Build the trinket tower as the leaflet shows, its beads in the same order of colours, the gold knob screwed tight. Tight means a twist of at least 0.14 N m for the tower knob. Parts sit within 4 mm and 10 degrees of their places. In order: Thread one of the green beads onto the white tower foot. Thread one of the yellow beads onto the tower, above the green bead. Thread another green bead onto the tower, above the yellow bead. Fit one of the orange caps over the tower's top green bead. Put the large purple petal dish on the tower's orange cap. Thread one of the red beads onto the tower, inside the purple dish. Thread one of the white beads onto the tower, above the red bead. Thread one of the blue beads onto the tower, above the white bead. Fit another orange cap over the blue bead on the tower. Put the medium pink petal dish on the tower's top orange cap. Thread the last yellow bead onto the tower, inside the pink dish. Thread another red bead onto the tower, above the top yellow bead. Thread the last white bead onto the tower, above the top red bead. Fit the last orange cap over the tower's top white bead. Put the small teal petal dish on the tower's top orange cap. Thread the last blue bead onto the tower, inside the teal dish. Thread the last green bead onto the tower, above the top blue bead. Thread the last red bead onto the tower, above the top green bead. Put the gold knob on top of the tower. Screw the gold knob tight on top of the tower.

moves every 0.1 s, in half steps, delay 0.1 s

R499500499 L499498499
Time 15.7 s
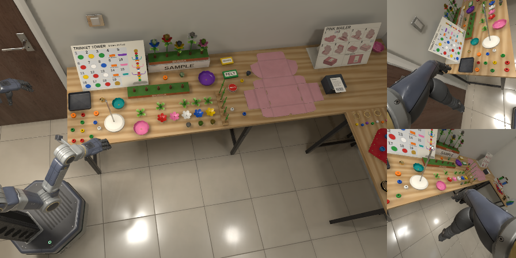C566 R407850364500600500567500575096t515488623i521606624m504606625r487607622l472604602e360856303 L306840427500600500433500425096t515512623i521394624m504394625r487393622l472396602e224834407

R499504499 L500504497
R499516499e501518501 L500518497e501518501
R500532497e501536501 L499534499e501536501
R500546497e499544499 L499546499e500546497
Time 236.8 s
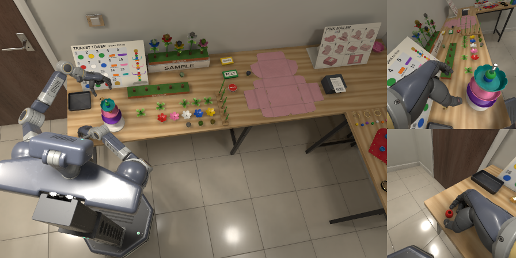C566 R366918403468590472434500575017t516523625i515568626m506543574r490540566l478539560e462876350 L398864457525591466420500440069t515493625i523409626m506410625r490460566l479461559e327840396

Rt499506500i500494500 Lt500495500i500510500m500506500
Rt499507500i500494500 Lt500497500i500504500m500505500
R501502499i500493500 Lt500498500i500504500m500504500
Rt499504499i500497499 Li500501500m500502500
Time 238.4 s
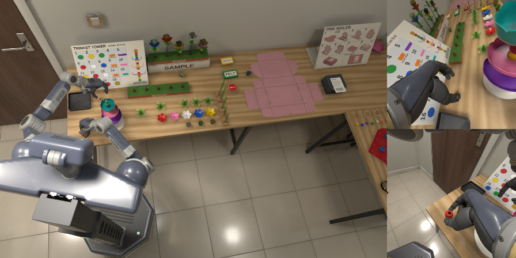C566 R378884401468591473434500576010t516528625i515560626m506544567r490541560l479540554e466875353 L388893468508599490423500436048t515485625i523421626m506422625r490460566l479461559e327849390

R551402494m500501498r500501498l500501499 L488542511511498509500
R553402492i501490497l500501499 L493532510510498507500
R554402494 L493526507508498506500
R557404500m500500499 L496518504
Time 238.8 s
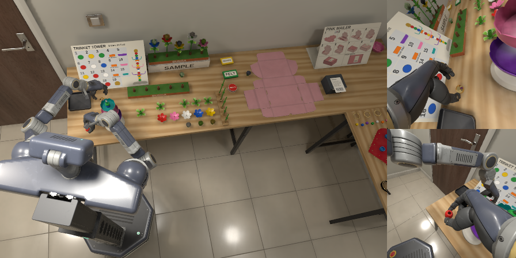C566 R389863400468591473434500576010t515528625i515560626m506545566r490542558l478541553e468870362 L385902471502600497425500434048t515485625i523421626m506422625r490460566l479461559e328852388

R563412510e525458553 L496512501504500502500
R574428524 L499506501504498502500
R585448539 L500504500
R588470552t501509498i501491497
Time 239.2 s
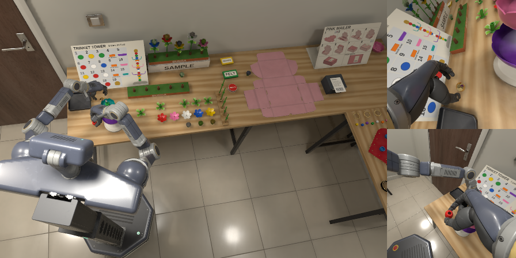C566 R406845406468591472434500575010t516528625i515560626m507545565r490542558l478541553e474862371 L384905472500600500425500434048t515485625i523421626m506422625r490460566l479461559e328852387

R584486565t501507499i501493498
R569494578m500499501r500500501l501499501 L500498497
R546498588m500499502
R506500595501500499500t501508498r500500502
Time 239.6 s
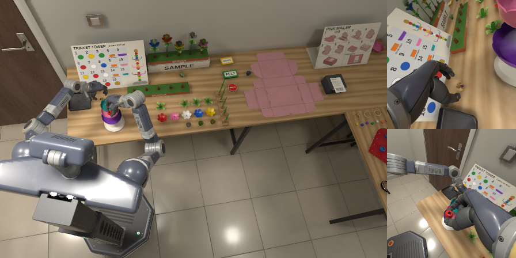C566 R421843423468590472434500575010t516527625i515560626m507544566r490542559l479541553e480856375 L384905472500600500425500434048t515485625i523421626m506422625r490460566l479461559e328853387

R476500592i501492498l500500501
R464500571t501509497r499500500
R467498547t501509498i502490497l500500499
R481498520t501509498m500501499r500500498
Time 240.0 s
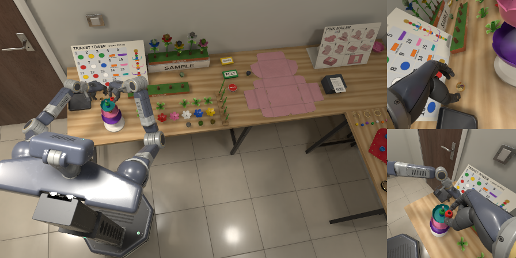C566 R416843438468590471434501575009t516528625i515561626m507544567r490542560l478540554e476848383 L384905472500600500425500434048t515485625i523421626m506422625r490460566l479461559e328853387

Rt500507499i501492498
Rt501507499i501493498r500501500
Rm500500501r500500501l500500501
Ri501493498
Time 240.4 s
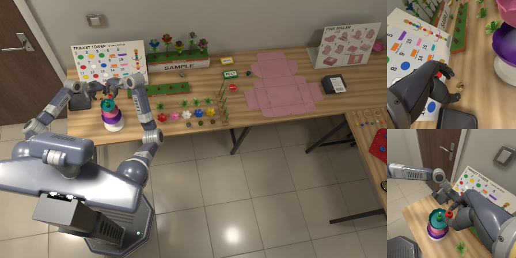C566 R415843440468591472434500575010t516527625i516560626m507545566r490542559l478540553e475848383 L384905472500600500425500434048t515485625i523421626m506422625r490460566l479461559e328853387

Rm500499502r500499501
hold
hold
hold
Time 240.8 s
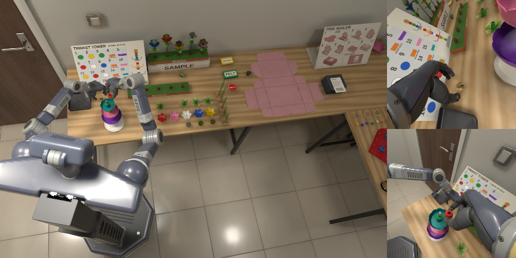C566 R415843440468591472434500575010t516527625i516560626m507544568r490541560l478540554e475848383 L384905472500600500425500434048t515485625i523421626m506422625r490460566l479461559e328853387

R488500490
R478502482
R474504480
R478504482
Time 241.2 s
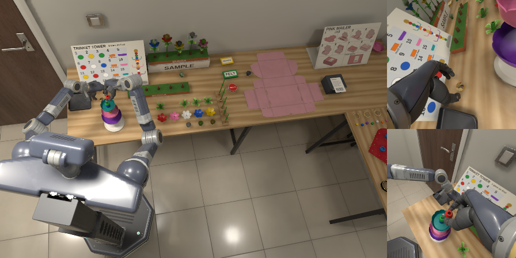C566 R411844437468591472434500575010t516527625i516560626m507543568r490541560l478540554e474849382 L384905472500600500425500434048t515485625i523421626m506422625r490460566l479461559e328853387

R486504488
R493504493
R499506496
R500506497
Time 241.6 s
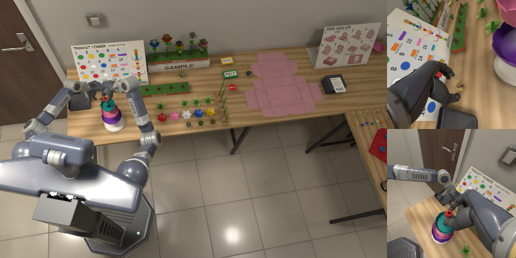C566 R408845436468591472434500575010t516527625i516560626m507543568r490541560l478540554e473850382 L384905472500600500425500434048t515485625i523421626m506422625r490460566l479461559e328853387

R503506497
R503510497
R501516499
R500520497
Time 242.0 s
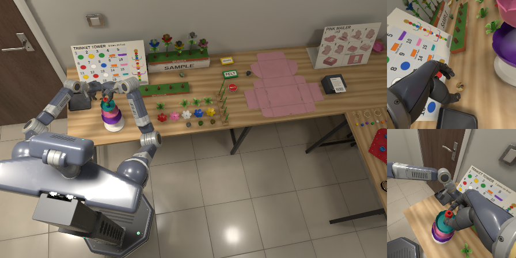C566 R409848436468591472434500575010t516527625i516560626m507543568r490541560l478540554e473852380 L384905472500600500425500434048t515485625i523421626m506422625r490460566l479461559e328853387

R500524497
R500526497
R501516499
hold
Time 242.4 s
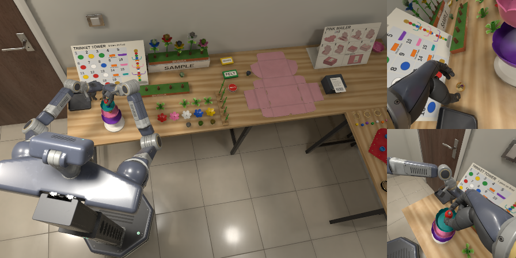C566 R409852436468591472434500575010t516527625i516560626m507543568r490541560l478540554e473854378 L384905472500600500425500434048t515485625i523421626m506422625r490460566l479461559e328853387

R500500497
hold
hold
hold
hold
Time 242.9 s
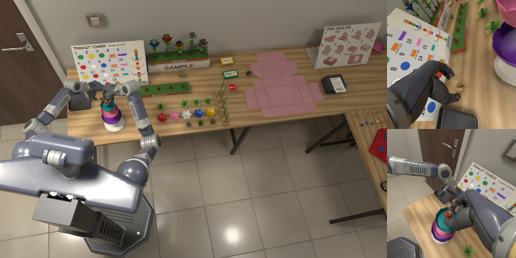C566 R409852436468591472434500575010t516527625i516560626m507543568r490541560l478540554e473854378 L384905472500600500425500434048t515485625i523421626m506422625r490460566l479461559e328853387

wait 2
L501516499
L503534500
L503544500
L503544500
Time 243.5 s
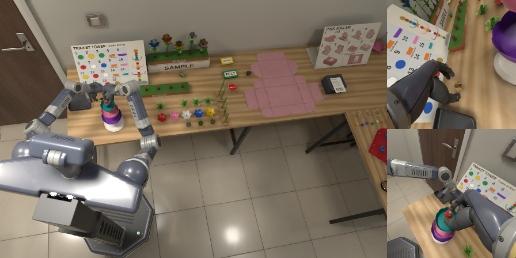C566 R409852436468591472434500575010t516527625i516560626m507543568r490541560l478540554e473854378 L385911472500600500425500434048t515485625i523421626m506422625r490460566l479461559e330854387

L501538499e513502505
L500524497
L500510497
hold
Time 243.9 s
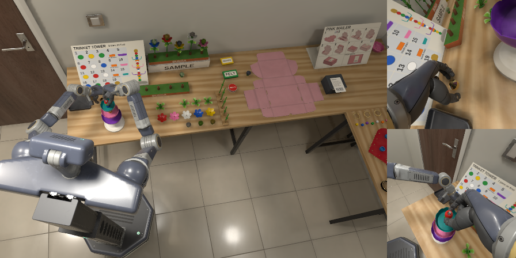C566 R409852436468591472434500575010t516527625i516560626m507543568r490541560l478540554e473854378 L385918472500600500425500434048t515485625i523421626m506422625r490460566l479461559e332855387

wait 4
L501496499
hold
hold
hold
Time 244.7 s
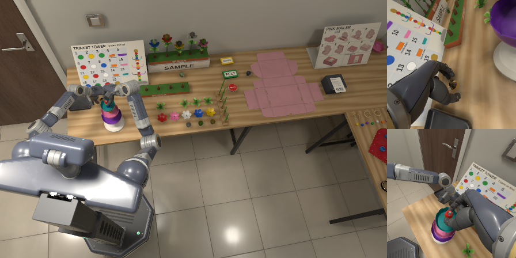C566 R409852436468591472434500575010t516527625i516560626m507543568r490541560l478540554e473854378 L385917472500600500425500434048t515485625i523421626m506422625r490460566l479461559e332855387

Rt500504499i500497499 Lt500491500i500509500m500509500
Rt500501500i500499500 Lt500488500i500513500m500512500
Rt500498500i500501500 Lt500488500i500512500m500511500
Rt500497500i500503500 Lt500490498i500506499m500505499r500500499l500500499
Rt500496500i499504500 Lt501479493i499510497m500510496r500500497l500500498
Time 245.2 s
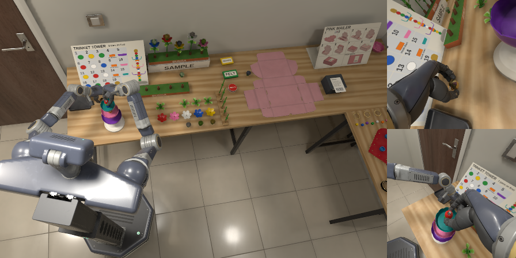C566 R409852436468591472434500575013t516525625i516562626m507544568r490541560l478540554e473854378 L385917472500600500425500434025t515473625i524434626m506433626r490460566l479461559e332855387

Rt500494499i499510499m500500502r500500502l500500501 Lt502477492i499511496m500512495l501500497
Rt500494499i500511499m500499503l501499503 Lt502481494m500511496r500500497
Rt499497499m500499503r500500503l501499504 Lr500500497l501499497
Rt499500500m500500502l501499504 Lt501483495i498509498
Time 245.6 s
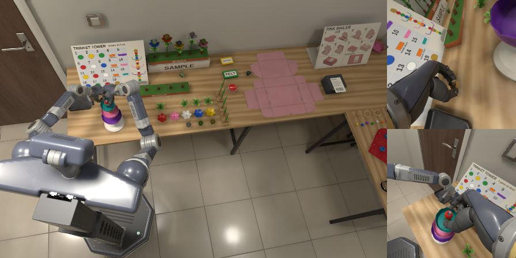C566 R409852436468591472434500575023t516519625i515572625m507543570r490541562l479540556e473854378 L385917472500600500425500434022t516471624i524435625m506434625r490460562l479461556e332855387

Ri500501500m500501503r500500502l500500502 Lt501484495i498508498m499509497r500500497l500500498
R504488502r500500502l500500501 L500486497t501486496i499507498m499508497r500499497l500500498
R511470506t500501500i500499500l500500501 L500462497t500487496i499507498m500507497l500500498
R523454517r500500502 L500448497t500488497i499506499m500507498r500499498l500499498
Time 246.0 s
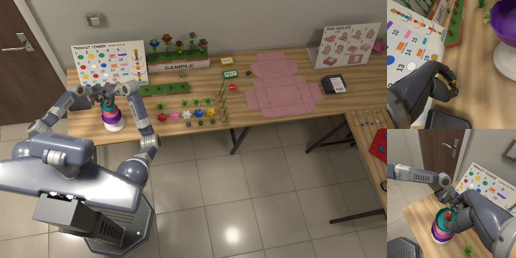C566 R409851436468591472434500575024t515520625i515574625m507544573r490541564l479539559e473853380 L385915472500600500425500434022t516472624i524435625m506434625r490460559l479460553e331854387

R537448529r500499501 L500448497t500488497m500506498r500499498
R551458540 L501462499l500499499
R564476552 L501480499t500489497i499505498r500499499l500499499
R566490554 Lt500490497
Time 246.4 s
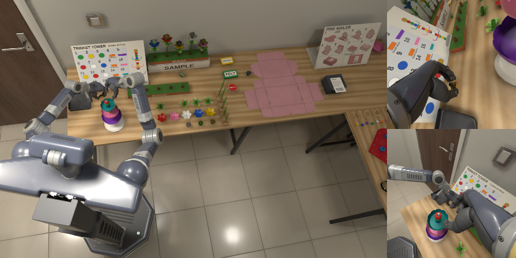C566 R418842444468591472434500575023t515520625i515573625m507544574r490540566l479539560e476844385 L385906472500600500425500434023t515472624i524435626m506434625r490459557l478459552e329852388

R555496542e521466514 Lt500491498m500505499r499499499
R534498526 Lt500489497m500506498r499499499
R514498509 Lt501485496i499506498m500507497
hold
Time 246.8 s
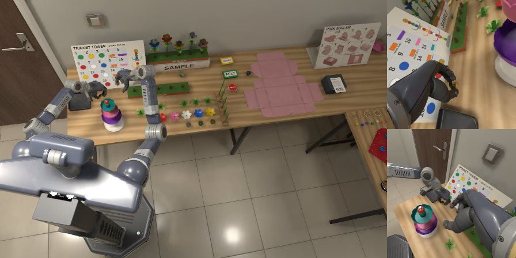C566 R428841452468591472434500575023t515520625i515573625m507544574r490540566l479539560e479839387 L385906472500600500425500434023t515473624i523435625m506434625r490458556l478458551e328852388

hold
Lt501483495i499507498m500508497
R502496496 L501494499t501482495
R502486496e501486501 L501484499e501482507
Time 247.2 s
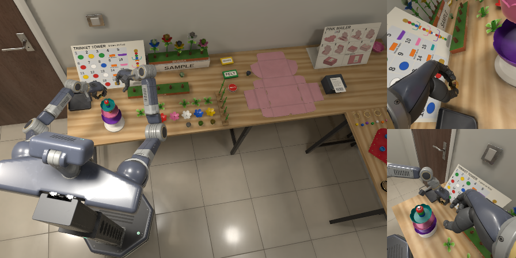C566 R428841452468591472434500575023t515520625i515573625m507544574r490540566l479539560e479839387 L385906472500600500425500434022t515472624i523435625m506434625r490457556l478458551e328852388

R500472497e500470500 L500470497e503466506
R500458497e499456501 L500458497e504456504
R500450497e498450504 L500450497e504452504
R500444497e498448504 L500444497t501484495e503452506
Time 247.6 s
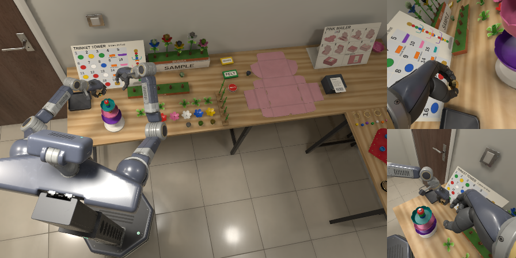C566 R428834452468591472434500575023t515520625i515573625m507544574r490540566l479539560e479831387 L385899472500600500425500434022t515472624i523435625m506434625r490457556l478458551e328844388

R500448497e498450504 L500446497e501452504
R500456497e499454501 L500454497e504454504
R500456497e499454501 L500456497e504454504
R502454496e500454503 L500454497e504454504
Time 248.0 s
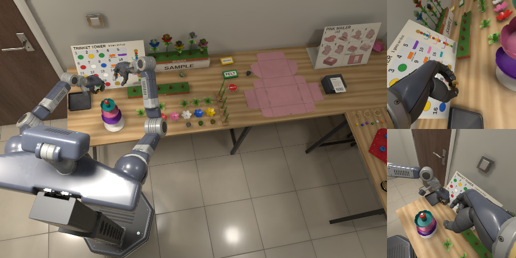C566 R428823452468591472434500575023t515520625i515573625m507544574r490540566l479539560e479821387 L385888472500600500425500434022t516472624i523435625m506434625r490457556l478458551e328834388

R502454496e500454503 L500454497e504456504
R503458497e499456501 L501458499e504456504
R501458499e499456501 L503458497e505456506
R500460497e499456501 L500458497e506458503
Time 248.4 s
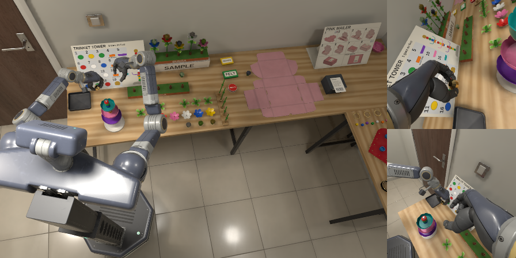C566 R428814452468591472434500575023t515520625i515573625m507544574r490540566l479539560e479811387 L385879472500600500425500434022t516472624i523435625m506434625r490457556l478458551e328825388

R500468497e500462497 L500466497e507458502
R500480497e500474497 L500480497e507470505
hold
hold
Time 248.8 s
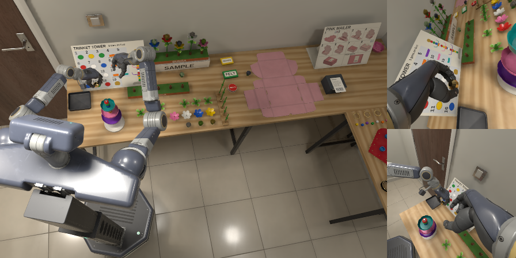C566 R428808452468591472434500575023t515520625i515573625m507544574r490540566l479539560e479806387 L385873472500600500425500434022t516472624i523435625m506434625r490457556l478458551e328819388

hold
hold
hold
R509524489500506503500t500494500i500506500 L505488487500492500500
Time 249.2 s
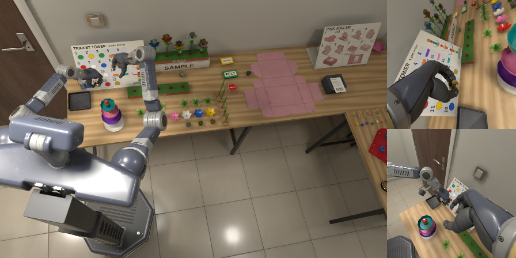C566 R428808453468591472434500575023t515520625i515573625m507544574r490540566l479539560e479806387 L385873473500600500425500434022t516472624i523435625m506434625r490457556l478458551e328819388

R516554485498512507500 L509480478500480500500
R525578483497518511500 L513474469499472501500
R529590479497520511500 L514468465499468501500
R531596477497522511500 L516466464501464501500
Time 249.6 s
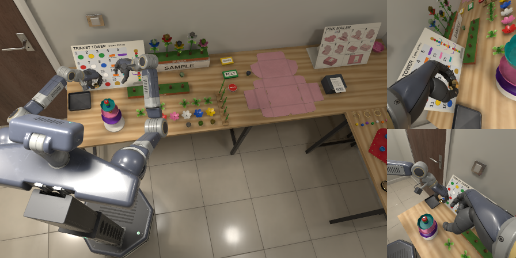C566 R431821450460588474442498582032t515515625i515579625m507544574r490540566l479539560e481820377 L386869468500600499436500423022t516472624i523435625m506434625r490457556l478458551e325821384

R529598479495522513500 L514466465500464500500
R525598480495522513500 L514466465500464500500
R521598478497522511500 L514468465500464500500
R517600477497522511500 L514468465500464500500e508506500
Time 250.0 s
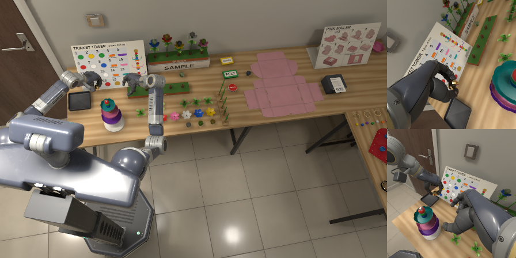C566 R436843446449583479457496590032t515514625i515579625m507544574r490540566l479539560e480835361 L390862461500600500459500409022t516472624i523435625m506434625r490457556l478458551e326825380

R511600476495522513500 L514466465500464500500
R504600478495522513500 L514466465500464500500
R498600477498522513500 L514466465499464501500
R490600477498524513500 L514468465499464501500
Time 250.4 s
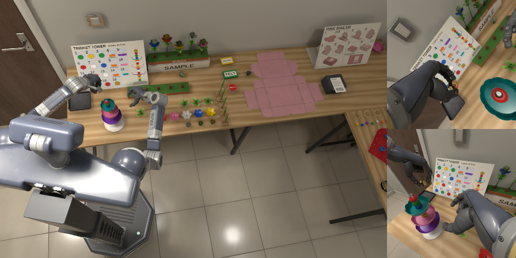C566 R438865442438577486473496596032t515514625i515579625m507544574r490540566l479539560e474843347 L393855454500600500486500401022t516472624i523435625m506434625r490457556l478458551e329826381

R483600475495524513500 L514468465500464500500
R480598475497522511500 L513468464500464500500
R480598475497522511500 L513466464500464500500
R478598476497522511500 L514466465500466500500e533488527
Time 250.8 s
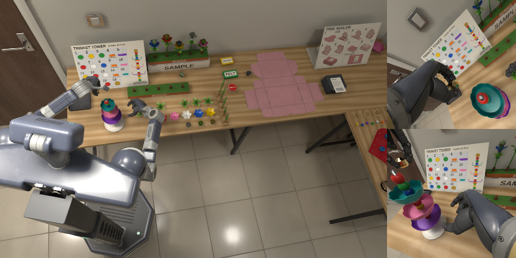C566 R434886437429571495490497599032t515514625i515579625m507544574r490540566l479539560e469847336 L395848446500600500513500401022t516472624i523435625m506434625r490457556l478458551e336826385

R478594476497522511500 L514468465500466500500e535484530
R482576481497518508500 L514470465499464501500t500484495i500506499
R488554487497512506500 L517472465500466500500e540478531
R493526493498506504500 L520478468499470499500e502422561
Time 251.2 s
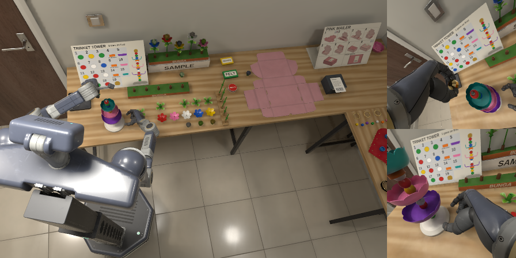C566 R430905434424565504504500600032t515514625i515579625m507544574r490540566l479539560e467848332 L399841439500600500539500408022t516472624i524435625m506434625r490457556l478458551e343823391

L514488471497470500500e478376580
R499498499 L506500471499468501500t500485496e490374569
L506508465499466501500e511396550
L508510468499468499500t500486496e523424534
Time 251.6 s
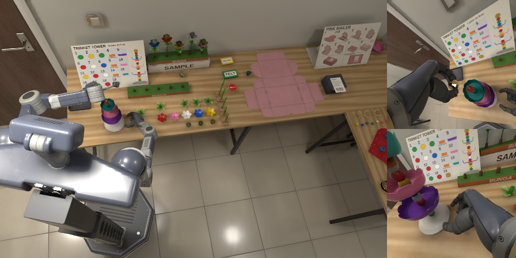C566 R429907433423564505506500600032t515514625i515579625m507544574r490540566l479539560e466848332 L402840433500600501559501419022t515472624i524435625m506434625r490457556l478458551e342799405

L508512473499474499500t500487497i499505499m500508498e523452519
R500498497 L505510482500484500500e518474511
hold
L500500497t500488497i499504499m500507497
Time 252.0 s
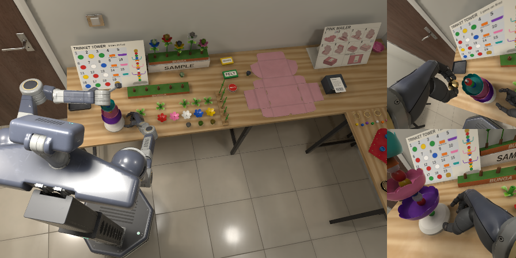C566 R429907433423564505506500600032t515514625i515579625m507544574r490540566l479539560e466848332 L403842428500600501571501430022t515472624i524435625m506434625r490457556l478458551e346792408

R499498499 L499498499497500500500t499490497i499503499m500506498
Lt499491498m500505498
Lt500492498i499502499
Lt500491498
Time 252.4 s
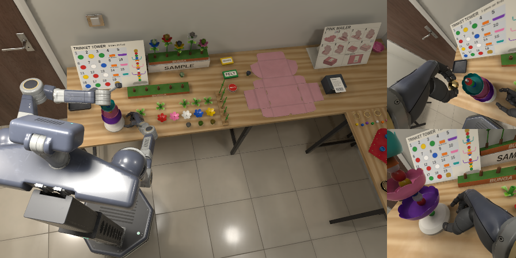C566 R429907433423564505506500600032t515514625i515579625m507544574r490540566l479539560e466848332 L403842428500600499571500430023t515472624i524435625m506434625r490457556l478458551e346792408

Lt500490498i499503500m500506498
Lt501488497i500504499m500507497
Li500505499
Lt500489497
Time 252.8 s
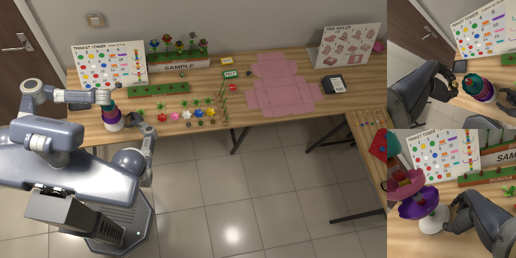C566 R429907433423564505506500600032t515514625i515579625m507544574r490540566l479539560e466848332 L403842428500600499571500430023t515472624i524435625m506434625r490457556l478458551e346792408

Li499503499m500506498
R499498499 L501498499
R486502499 L510498507t500490497e510484505
R469508501 L518498516t500489497i499504499e519468509
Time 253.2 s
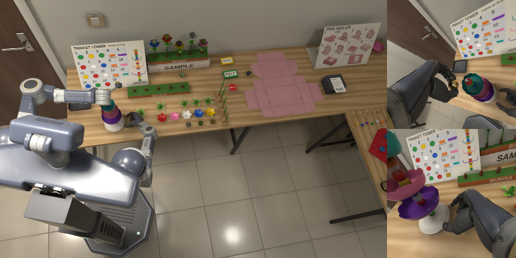C566 R429907433423564505506500600032t515514625i515579625m507544574r490540566l479539560e466848332 L403842428500600499571500430023t515472624i524435625m506434625r490457556l478458551e346791408

R460512501 L523498522t501488497e526462511
R459512502 L526502522t501486496i499506498m500508497e528464510
R466516501 L522502518501500499500t501485496i499506499e522472507
R476520500 L512504510e514480503
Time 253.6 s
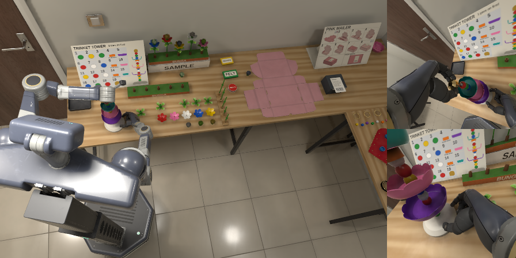C566 R420910434423564504506500600032t515514625i515579625m507544574r490540566l479539560e466848335 L408843433499600499571500430022t515472624i524435625m507434625r490457556l478458551e352783410

R486522499 L506504503m499508497e510486502
R493518498 L500504500t501486496e504488502
R499512499501502499500 L497506497e501492501
L499506499t501488497i499505499m500507498
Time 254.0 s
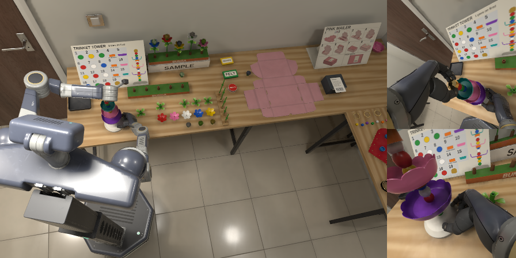C566 R418913435423564505506500600034t517513625i516578625m507544574r490540566l479539560e465847337 L410844434500600500571500430022t515472624i523435625m506434625r490457556l478458551e353781411

Rt498502500i499501500 L497506500
Rt497503500i498501500 L497508500t500488497
Rt496503499 L497508500t500489497i500504498
Rt496504499i498502500 L500506500t500490498m500506498
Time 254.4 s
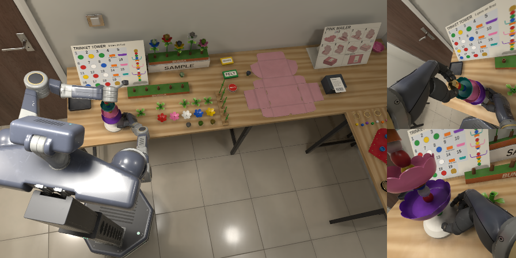C566 R418913435423564505506500600034t517512625i516578625m507544574r490540566l479539560e465848337 L410845434500600500571500430022t516472624i523435626m506434625r490457556l478458551e353781411

Ri498502500 Li500504499
Rt496505500i498502500 Lt500487497i499505499m500507498
Rt495505500 Lt500485496
Ri498502500 Lt500486496
